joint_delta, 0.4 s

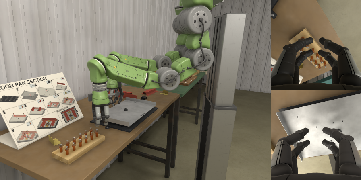R joints -29 -4 60 46 134 128 -77, 479 19 953, 0 0 -100, -49 -87 1, 33, tips 18 -25 147, 18 25 147, -18 24 146, -18 -24 146. L joints 20 -14 60 62 54 -140 -27, 465 340 970, -1 0 -100, -50 87 0, 13, tips 19 15 147, 18 -14 147, -18 -15 146, -18 14 147. Torso joints 825. Base. Camera 212 1151 1352, 12 -96 -27, -99 -13 2

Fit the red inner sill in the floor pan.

R538463558504471543428491t500506500i500495500m500496501r500504501 L499500500500500500501501t500500499i500500500m500499500r500501499 B500500500
